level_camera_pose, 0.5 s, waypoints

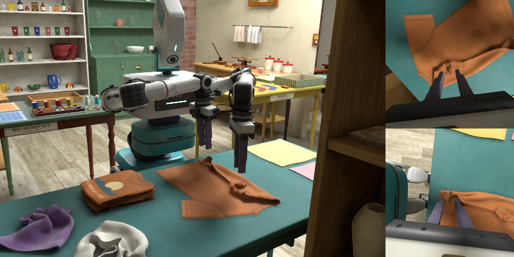R 60 475 1357, 9 99 6, 56 0 -83, 34. L 169 471 1121, 2 100 0, -17 0 99, 36. Base. Camera 1350, 1 29 96, 100 -2 0
R515619589509599506556500417034 L542618530502600500483500599036 B500500500

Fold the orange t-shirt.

R521623593482598488556500417034 L545624531500600500486500599036
